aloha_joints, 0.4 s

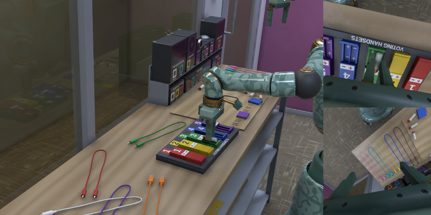R joints 140 38 -104 99 -99 118 -151, 479 -185 1109, 0 0 -100, 19 98 0, 110. L joints 109 106 -105 96 118 -99 31, 315 624 855, 0 0 -100, -17 99 0, 13. Torso joints 242. Base. Camera -379 1810 1555, 56 -73 -40, -78 -62 4
[1.908, 1.844, -1.836, 1.673, 2.053, -1.724, 0.537, 0.12, 2.440, 0.671, -1.820, 1.721, -1.733, 2.054, -2.634, 1.00, 0.242, 0.000, 0.000, 0.000]

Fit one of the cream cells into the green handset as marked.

[1.906, 1.844, -1.834, 1.679, 2.053, -1.724, 0.542, 0.08, 2.440, 0.672, -1.820, 1.721, -1.733, 2.054, -2.634, 1.00, 0.242, 0.000, 0.000, 0.000]
